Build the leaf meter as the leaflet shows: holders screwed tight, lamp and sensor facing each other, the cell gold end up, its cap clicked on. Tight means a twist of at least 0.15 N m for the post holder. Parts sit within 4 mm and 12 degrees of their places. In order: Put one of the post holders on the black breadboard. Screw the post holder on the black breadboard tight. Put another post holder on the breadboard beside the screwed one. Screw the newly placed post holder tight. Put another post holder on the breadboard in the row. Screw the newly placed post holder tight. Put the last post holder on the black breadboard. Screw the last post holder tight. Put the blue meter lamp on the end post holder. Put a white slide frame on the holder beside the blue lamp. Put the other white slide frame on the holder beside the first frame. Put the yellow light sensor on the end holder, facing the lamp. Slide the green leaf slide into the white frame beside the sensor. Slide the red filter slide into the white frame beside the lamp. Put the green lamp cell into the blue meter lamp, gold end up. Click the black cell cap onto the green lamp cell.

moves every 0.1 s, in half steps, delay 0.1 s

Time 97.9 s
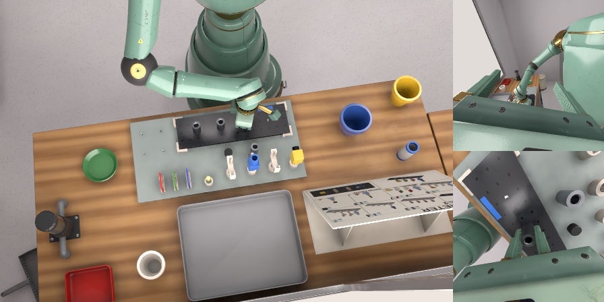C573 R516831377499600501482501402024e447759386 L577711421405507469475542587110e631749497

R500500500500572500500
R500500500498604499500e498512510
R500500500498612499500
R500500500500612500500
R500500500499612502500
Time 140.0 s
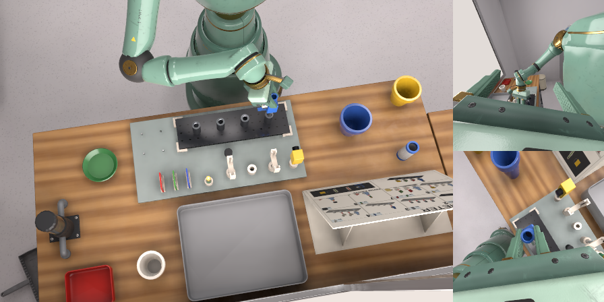C573 R537797379540591493482500402022e445764391 L577711421405507469475542587110e631749497

R500522500
R500528500
R500526500
R500522500
R500514500
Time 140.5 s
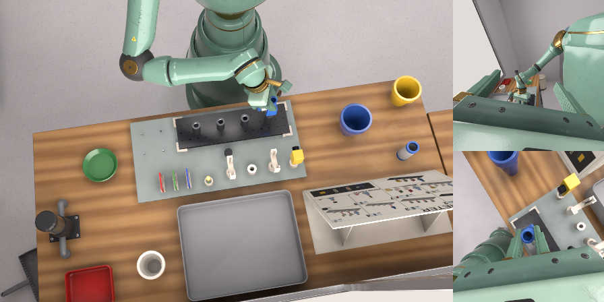C573 R537804379540591493482501402022e444767393 L577711421405507469475542587110e631749497

R500506500
hold
hold
R500500500500500500514
hold
hold
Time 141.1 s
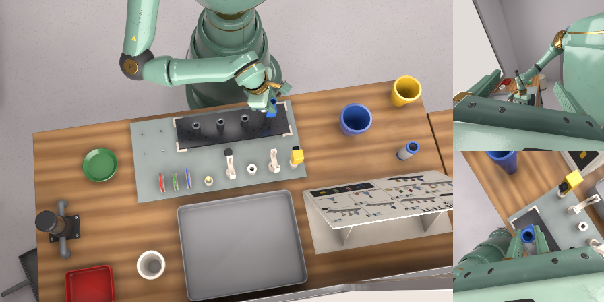C573 R537805379540592493482501402036e444767393 L577711421405507469475542587110e631749497

hold
hold
hold
hold
R499484502
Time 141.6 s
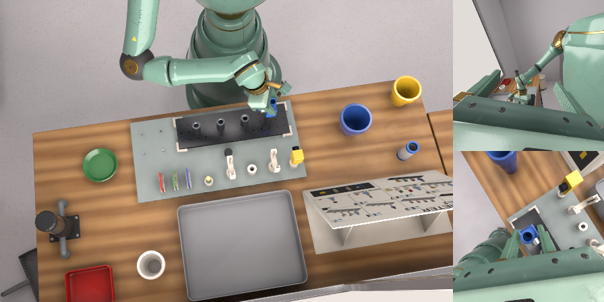C573 R537805379540591493482501402036e444767394 L577711421405507469475542587110e631749497

R499466502
R500452500500502500500e505486485
R501450494502506501500e510484483
R502460472502524505500e519482478
R502476450505546509500e531482477
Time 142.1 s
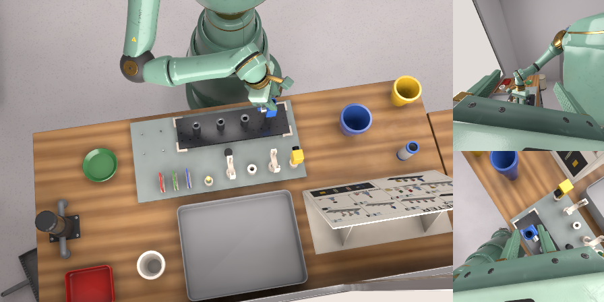C573 R537794377538592490473501404036e447763389 L576711421405507469475542587110e631749497

R502486435505562509500e537486478
R501492428503566508500e540488481
R501496441502556505500
R500498458499542502500
R501500461497540501500
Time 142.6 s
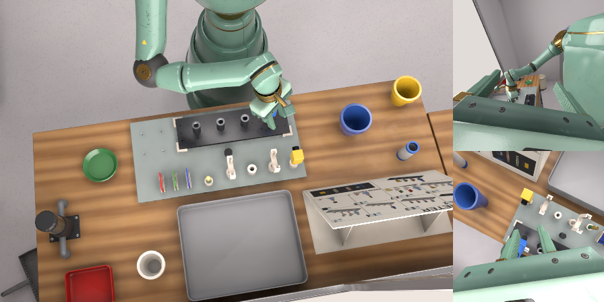C573 R538793360523594477428501430036e456760385 L577711421405507469475542587110e631749497

R501506452496544500500
R503522437494558499500
R503540428490568498497
R501560441491556496500
R501572461491536496500
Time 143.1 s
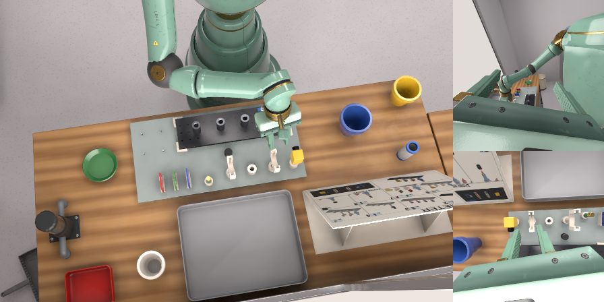C573 R538801344508593463403499476033e465761385 L577711421405507469475542587110e631749497

R498562481495520497500
R498542495
R500522500
R500508500
R500502500498500499500
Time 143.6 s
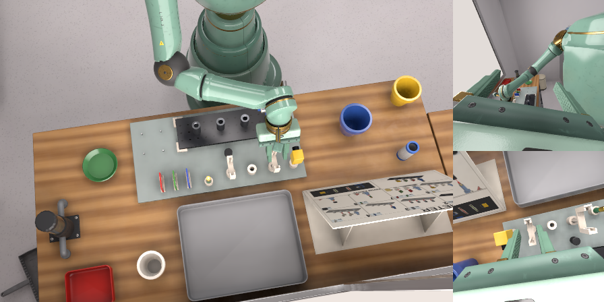C573 R538811341506592460401500485033e467763388 L577711421405507469475542587110e631749497

R499502502
hold
hold
hold
R497516501
R497534501500498500500
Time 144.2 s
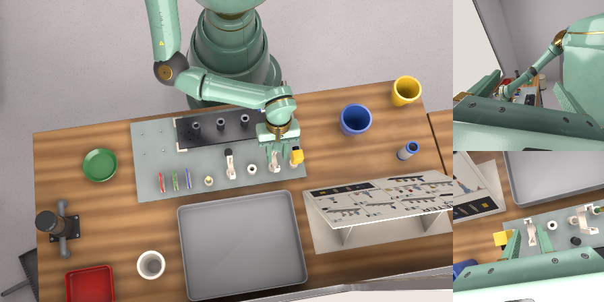C573 R538812341506591460401500485033e467764388 L577711421405507469475542587110e631749497

R499544502
R499548502
R499546502
R499538502
R499520502
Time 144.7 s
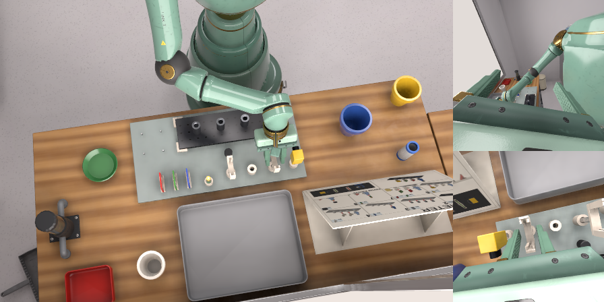C573 R538825342506591460401500484033e468766390 L577711421405507469475542587110e631749497

R500504500
hold
hold
R499500502500500500467
hold
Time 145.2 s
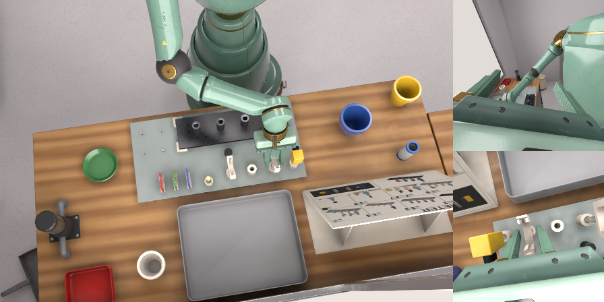C573 R538826342506591460401500484015e468767391 L577711421405507469475542587110e631749497

hold
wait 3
R500484500
R500468500
R499448502
R494436508
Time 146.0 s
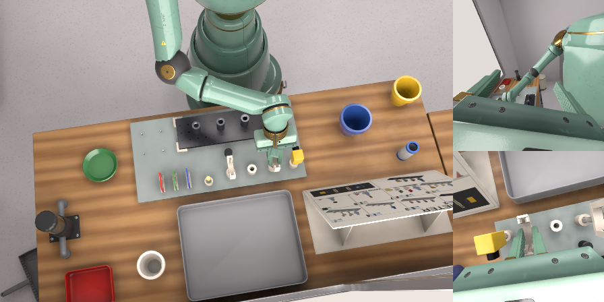C573 R538822342506591460401500484015e467765389 L577711421405507469475542587110e631749497

R483432527
R471436548
R460454561e458512513
R459474564
R468490554
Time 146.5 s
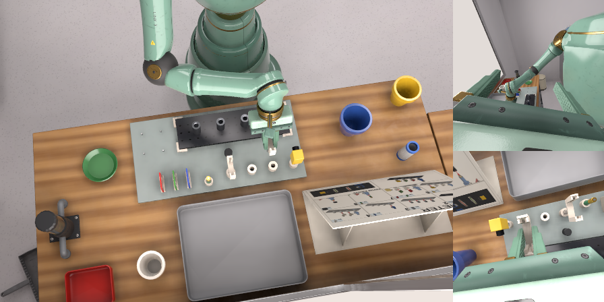C573 R531806353507591460401500484015e456767391 L577711421405507469475542587110e631749497

R476498542501500503500
R474500541
R468502549
R462504562
R459506567
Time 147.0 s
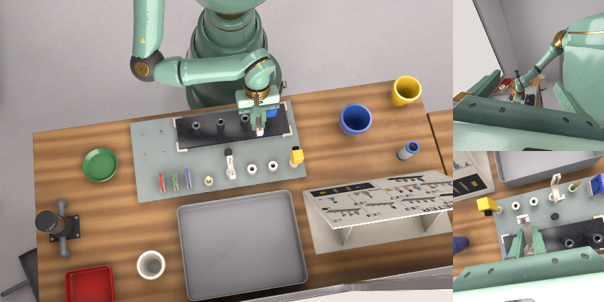C573 R523806366506591460401500484015e447769395 L577711421405507469475542587110e631749497

R469506552
R481506531
R491506515
R497506505
R499504502
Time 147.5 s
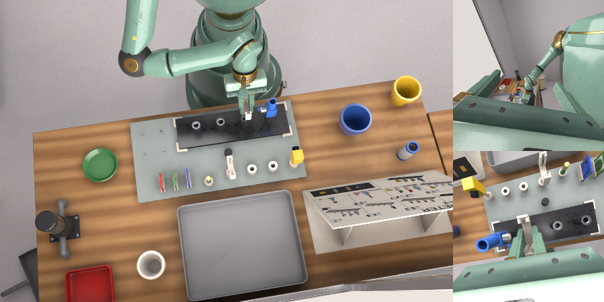C573 R517807376506591460401500484015e442770397 L577711421405507469475542587110e631749497

R499502502
hold
R500500500
R500500500
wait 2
R499508502
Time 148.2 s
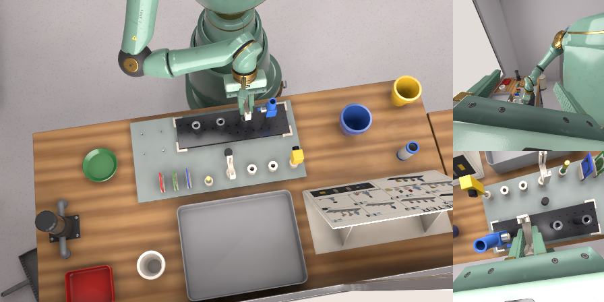C573 R517808376506592460401499484015e442770398 L577711421405507469475542587110e631749497

R499516502497502501500
R499516502
R499514502
R500520500
R500528500
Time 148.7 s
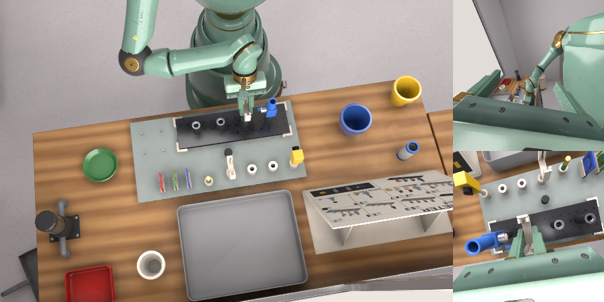C573 R517813376505591459401499485015e442771399 L576711421405507469475542587110e631749497

R500530500
R498530499
R498524499
R500518500
hold
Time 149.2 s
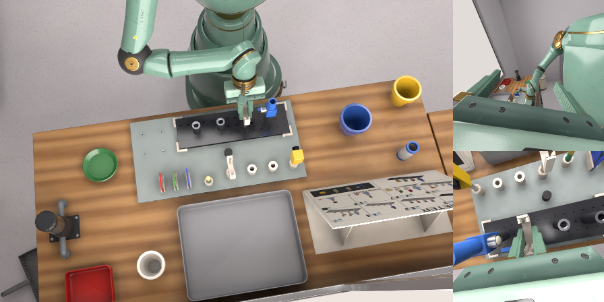C573 R517820376505591459401499484015e441772400 L577711421405507469475542587110e631749497

hold
hold
R499504497500500500514
hold
R500500500
hold
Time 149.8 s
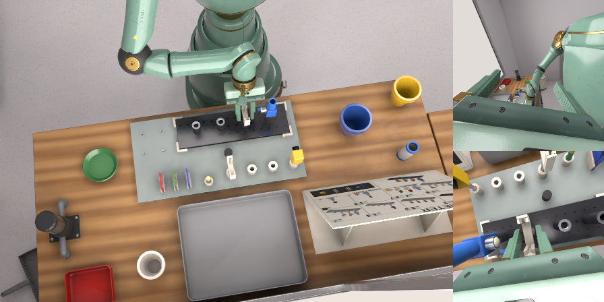C573 R517821376505591459401499485029e441772400 L577711421405507469475542587110e631749497

hold
hold
hold
R500482500
R500462500
